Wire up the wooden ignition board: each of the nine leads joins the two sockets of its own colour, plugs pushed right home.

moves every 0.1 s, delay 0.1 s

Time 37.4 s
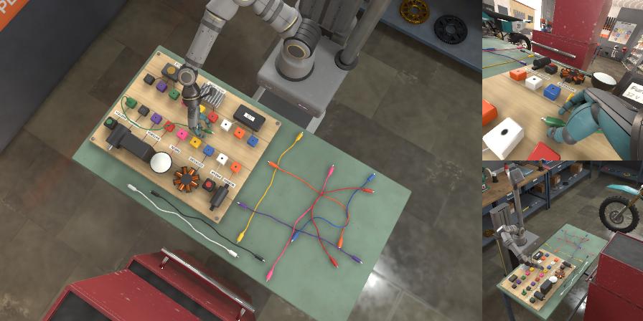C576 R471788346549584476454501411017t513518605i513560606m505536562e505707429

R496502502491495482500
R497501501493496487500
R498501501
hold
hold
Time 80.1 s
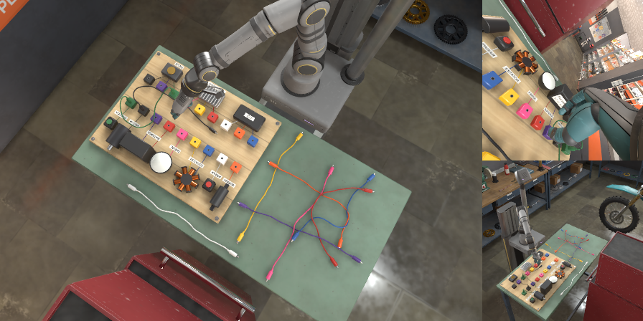C576 R456755351482597514432498426016t512519604i513560605m505537562e546680393

R542510494484500480500
R538515495485500481500
R533519495485500482500
R525518497488500485500
R516515498491500489500
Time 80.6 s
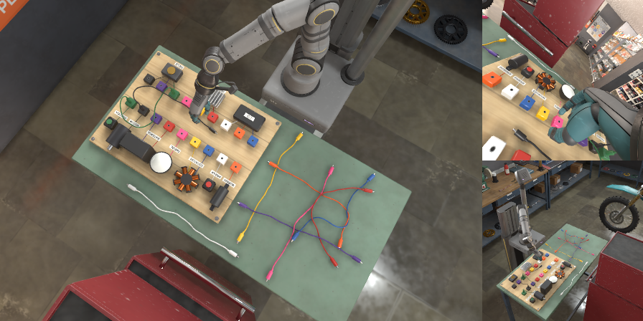C576 R472760348507599493432500426016t512519604i513560605m505537562e552680393

R509510499494500493500
R505507499
hold
hold
hold
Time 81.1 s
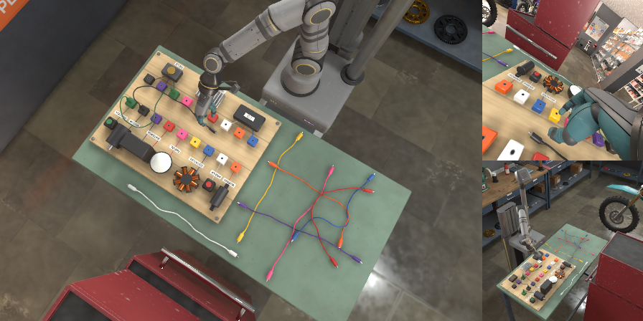C576 R476763347515598486432500426016t512519604i513560605m505537562e550680393

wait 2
R500511500
R500522500
R500536501500499500500
R500542501500498500500
R501543501
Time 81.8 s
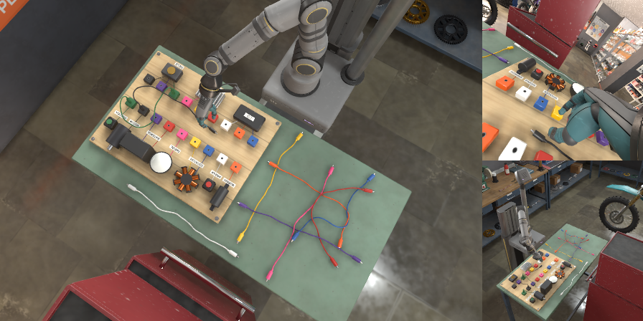C576 R476769347515598486433500426016t512519604i513560605m505537562e547680394

R500540500
R500534500e472509510
R500528500e476509510
R500521500
R500515500
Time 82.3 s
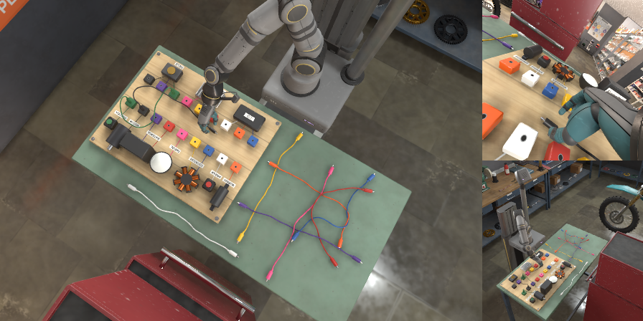C576 R477784348516598486434500425016t512519604i513560605m505537562e535684398

R500509500
hold
hold
hold
hold
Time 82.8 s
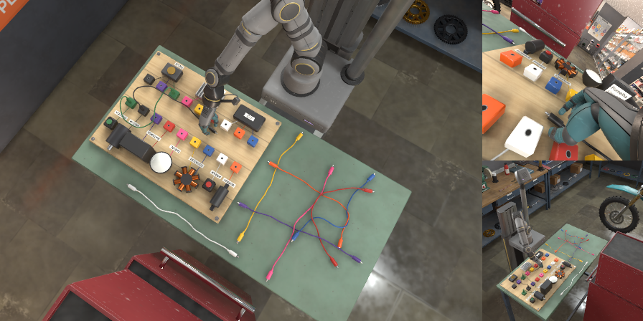C576 R477788348515598486434500425016t512519604i513560605m505537562e532685399

R499502499
R499504499t500501500i500498500
R499504499t500503500i500496500
Ri500496500
Ri500496500
Rt500504500i500495500
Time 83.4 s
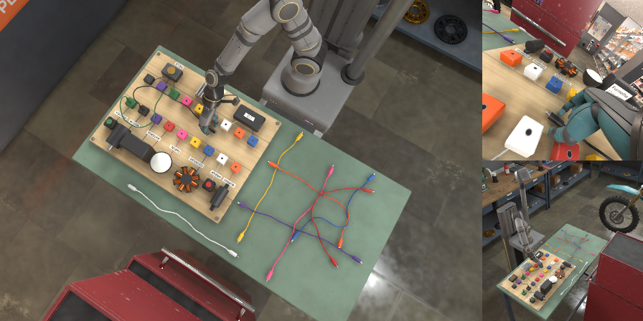C576 R477789348515598486434500425014t513520604i513557605m505537562e531686400

Ri500495500
Ri500495500
Rt500504500i500494500
Rt500504500i501493499
Ri501492499
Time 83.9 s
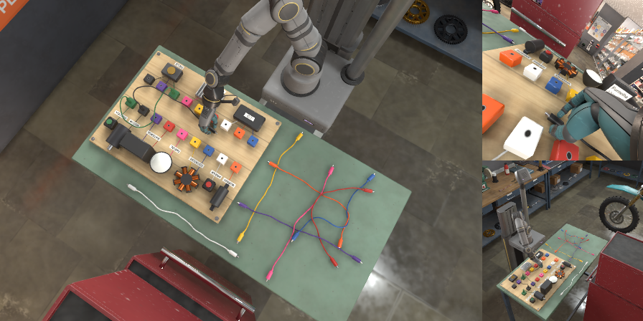C576 R476788347515598486434499425008t513524604i513553606m505537562e531686400

Rt500504500i501492499
Rt499501500i500496500
Rt500506498i501493497m500500499
Rt501513496i503486494m500500497
Rt502520493i504481491
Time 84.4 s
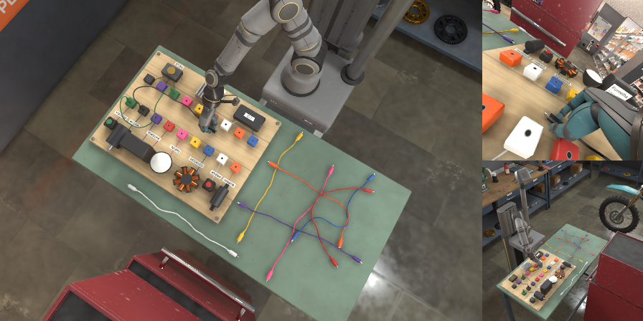C576 R476789348515598486434500425003t513526604i514547605m505537562e531686400

Ri503483492m500500497
Ri503482492m500500497
hold
Rm500500497
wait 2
R496499496m500500498
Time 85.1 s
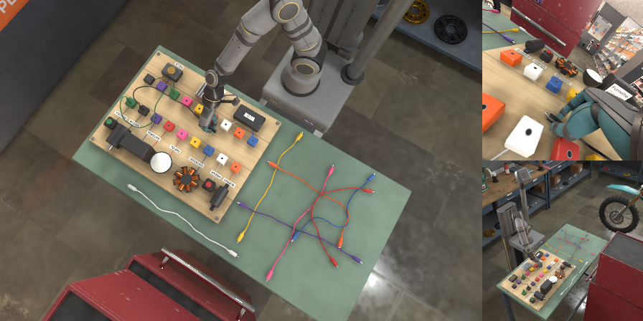C576 R477789348515598486434500425002t513527604i514546605m505537556e531686400

R493497492
R489498488
R489500487t501513496i502488495m500500499
R491501490t500504499i500496499m500501500
Rt500499500i500501500m500500501
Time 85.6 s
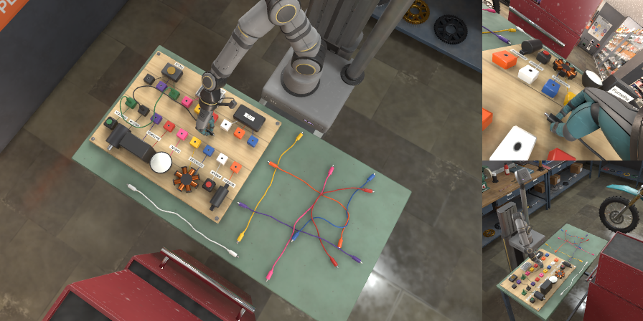C576 R474788344516598486434500425002t513527604i514547605m505537554e529687399

Rt500499500i500501500
Rt500498500i500501500
Rt500498500i500502500
Rt500495500i499507500m500500501
Rt500494500i499509500m500499504
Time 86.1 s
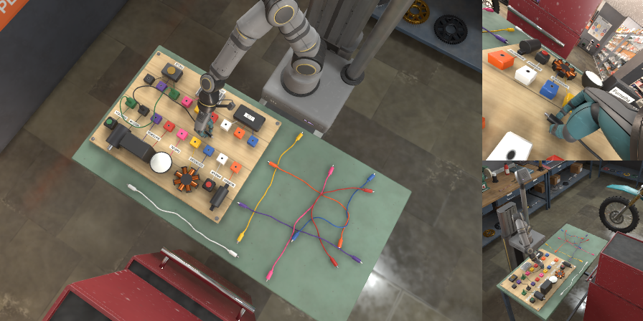C576 R473788344515598486434500425007t513524604i513549606m505537555e528687398

Rt500497500
Rt499500500m500500504
R500500500500500499500t500501500i500502500m500500504
R499499501496500495500t500499500i500502500m500500502
R498498502492500490500m500500502
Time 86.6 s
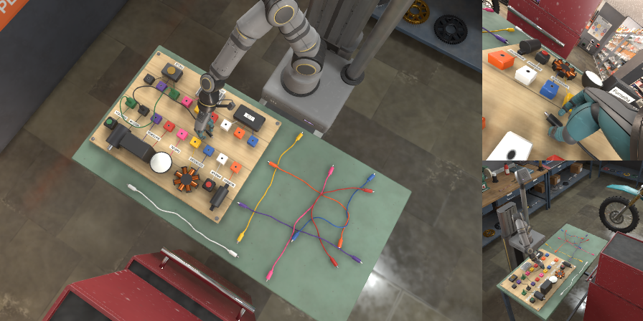C576 R473788344516598486434500425014t513520604i513558606m506536561e528687398

R497499503489500487500
R496499503487500485500
R497501503486500484500
R497501503486501484500
R497502503486501484500
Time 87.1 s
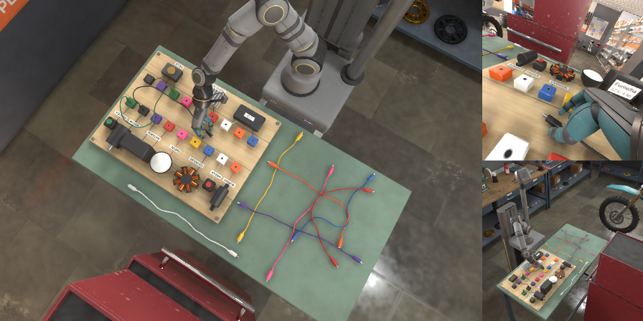C576 R472788344533590471434500425016t513519604i513559606m506536562e523691401

R497502503487501484500
R497502502487501484500
R497502502487501485500
R498501502490500489500
hold
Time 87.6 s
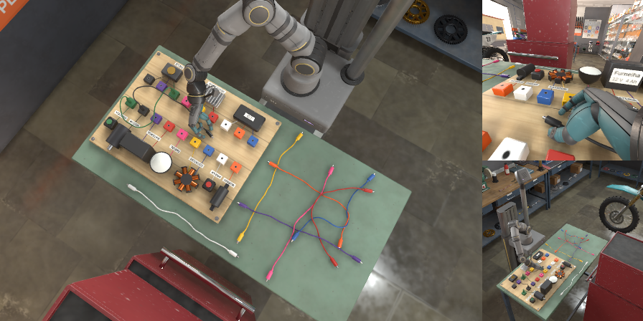C576 R472788345550574455433500426016t513519604i513559606m506536562e515698406

R500500500
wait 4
R500500499
hold
hold
R501501500500508500500
R503502502501514500500
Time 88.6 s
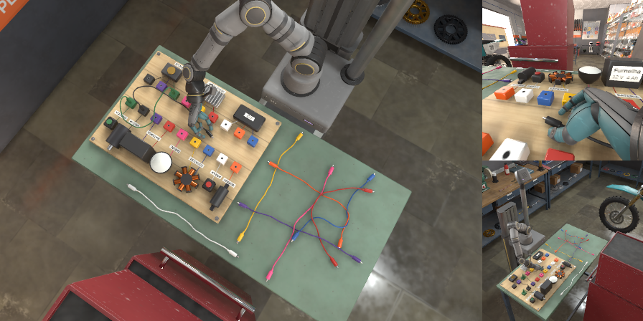C576 R472788345552571452433500426016t513519604i513559606m506536562e513700407

R504503502501514500500
R503504502
hold
hold
hold
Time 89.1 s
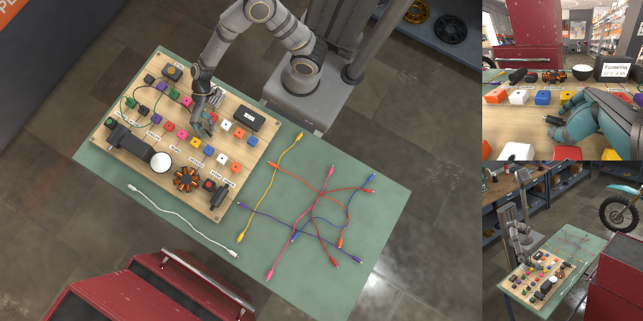C576 R473789345545571446424500436016t513519604i513560606m506536562e516698409

Rt499502500i499496499
Rt499504500i499494499
hold
Rt499504500i500495500
Rt499504500i500495500
Rt499504500i500495500
Rt499504500i500493500
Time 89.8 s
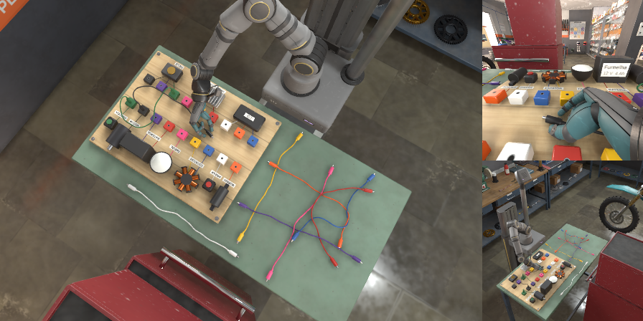C576 R472789345545571446423500436010t514523605i513557606m506536562e516698409

Rt499504500i500493499
Rt499504500i500491499
Rt499505500i500491499
Rt499505500
Rt500505498i501494498
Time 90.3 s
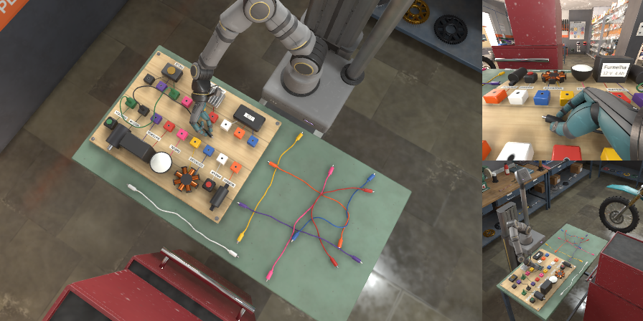C576 R472789345545571446423500436003t514528605i513551606m506536562e516698409

Rt500512495i502487494m500500498
Rt501519492i504480491m500500497
Rt501520492i503480491
Rm500500497
hold
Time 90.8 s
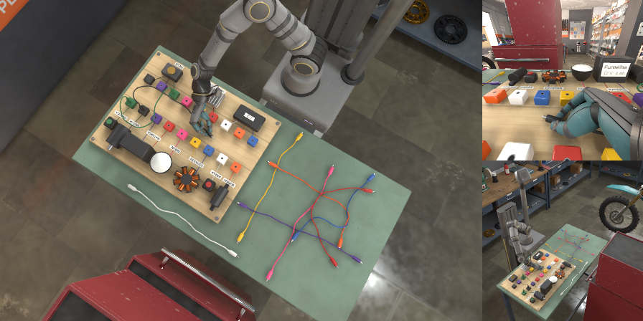C576 R473789345545571446423500436001t514529604i513549605m506536560e516698409

Rm500500497
hold
hold
R500497499i501480491m500500497
R500491499
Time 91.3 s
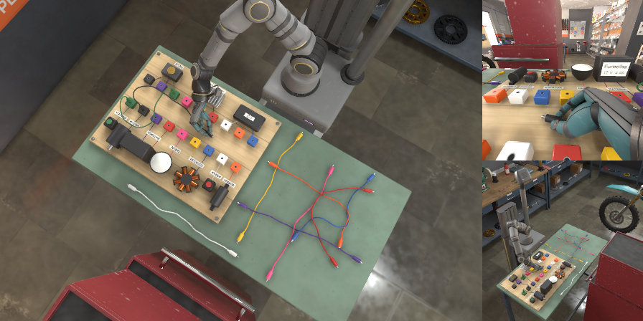C576 R473789345545571446423500436000t515530604i516549606m506536556e516698409

R500481499
R500471499501499501500t501513495i500485494m500501499
R498459501506498505500t502508498i499490497m500501499
R496450503511497510500m500501499
R490444507516496514500i502490497
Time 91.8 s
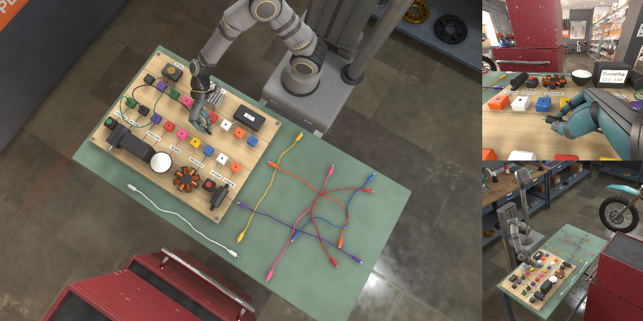C576 R472782345545573448424500435001t513529604i513549606m506537553e521693406

R485443512518495517500t502512496i502489496
R477446518518495518500t502514495i502487495
R472449523518495518500t502516494i502485494
R469454527518495518500t501509497i501491497
R466458530518495518500
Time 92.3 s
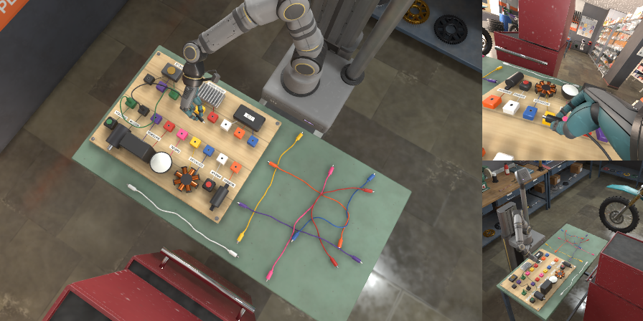C576 R466761351530590469428500431001t514529604i513549606m506538552e537683399

R463466533517495519500
R460474535517496519500
R457483537517496520500
R456491538517496520500t501511496i502490496
R455496539517495520500t501513496i502488496
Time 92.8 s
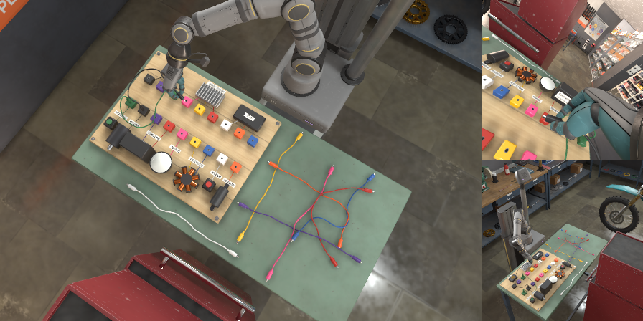C576 R451748366507600494432500426002t514529604i513549606m506538552e538683398

R455499540516495520500t501514495i502486495
R455500540516495520500t501516494i503484493
R456501540516495521500t501518493i503482492
R456503540516495521500t502520492i504480491e484509512
R457508538516495521500
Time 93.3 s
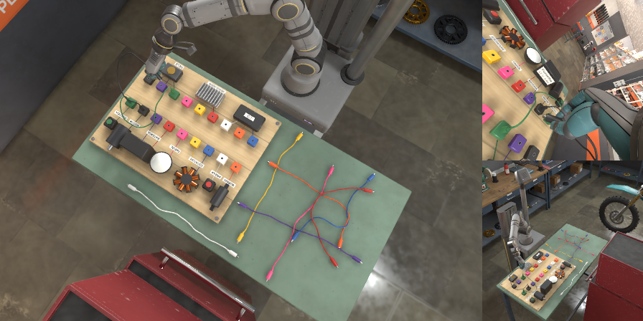C576 R433747383480597516438500422001t514529604i514549605m506538552e533685401

R462521534515496521500
R469535527514496522500
R481549518514496522500
R491556509514496521500
R499554503511497516500
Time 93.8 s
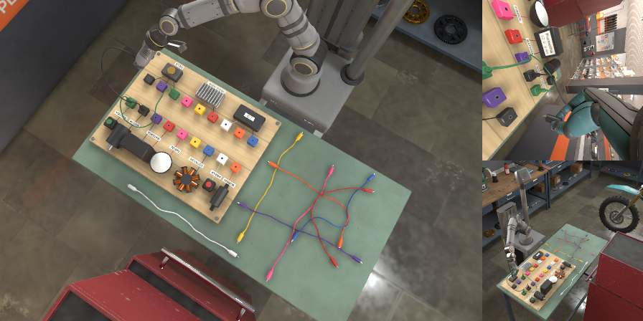C576 R418756396453582532443500418001t514529604i513549605m506538552e526689407

R501546500508498511500
R501532499t501514495i503486495
R501522499502499503500t500509497i501491497
R500513499
R500508499
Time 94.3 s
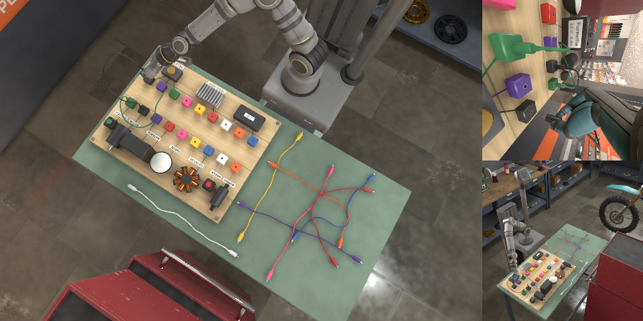C576 R417772397440570539446501416002t514529604i514549606m506538552e522696418

R500504499
hold
hold
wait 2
R500502500
R501505500
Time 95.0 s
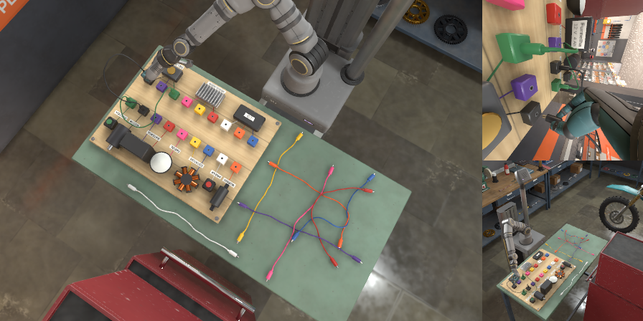C576 R417775397440570539446500416002t514529604i513549606m506538552e521698420

R501507500
R500508500
R500507500
R500507499
R500506500
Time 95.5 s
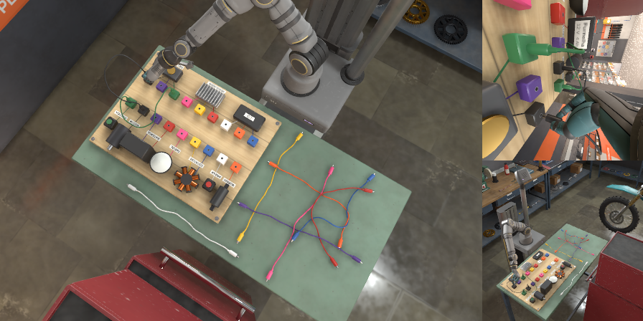C576 R417777398440570539446500416002t514529604i513549606m506538552e520699421

R500505500500499500500
R501505501500492500500
R501505502500485500500i502489496
R501505503500479500500t501512496i502487495
R501504504500476500500t502514495i503485494
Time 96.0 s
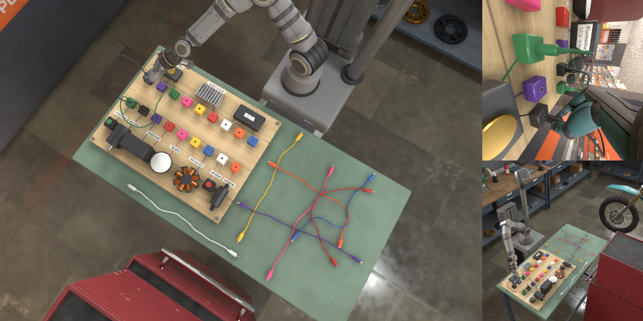C576 R417779398437569535451500413002t513529604i513549606m506538552e520702425

R501504504500474500500t502516494i503483493
R500504505500474500500t502517493i503482492
R500504505500475500500t503519492i504480491
R499504504500478499500
R500504503500491499500
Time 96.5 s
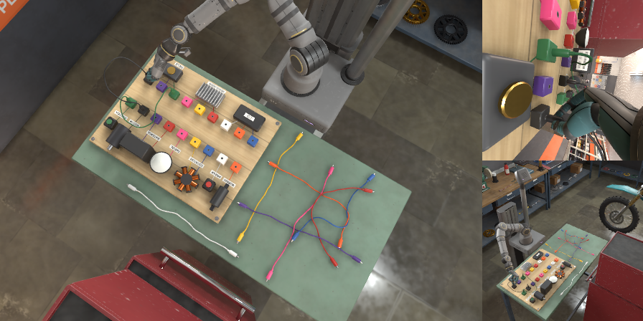C576 R418779398429569513482500402001t513530604i516549606m506538552e522714439

R499504500500506499500t503518493
R500504498500518500500
R500505497500523500500
R500505497500525500500
R499505497500526499500
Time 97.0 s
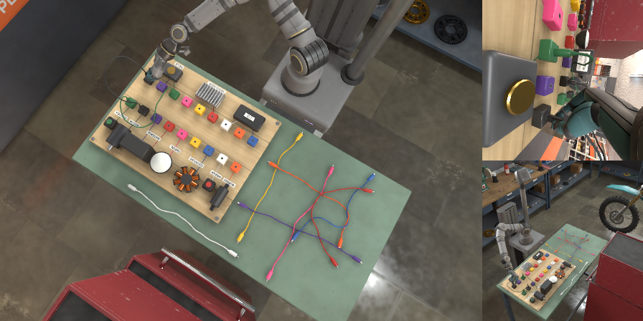C576 R418780398430569516478500402001t513530604i513549605m506538552e522713438

R499504497500526499500
R499504498501524499500
R500503499501511500500
R500503501501497500500
R500502502500491500500
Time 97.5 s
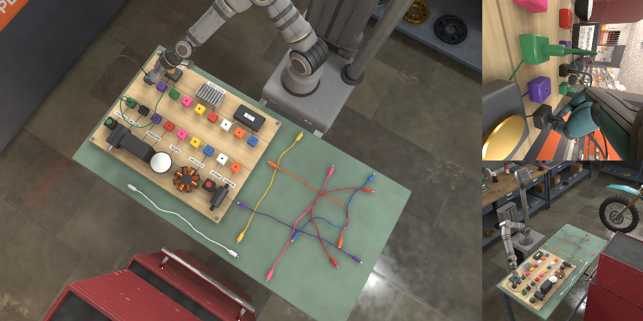C576 R418781398438569537449500414001t513530604i513549605m506538552e519702425

hold
hold
hold
hold
R501504501500492499500t503522491i504477489
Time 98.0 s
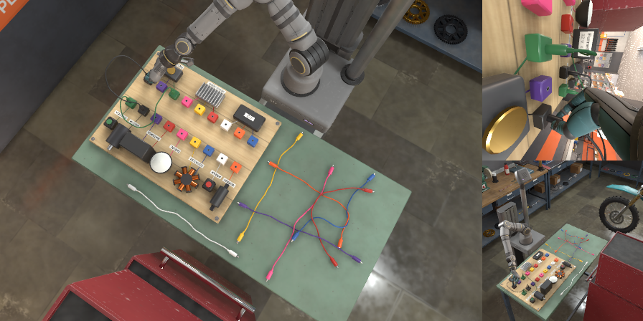C576 R418781398435569532456500410001t513530604i513549605m506538552e520705429

R501505502500484499500t504528486i506471484
R501506503500478499500t504529485i506470483
R500506504500475500500i506470483
R500506504500474500500e500536526
R500506504500475500500e498532519
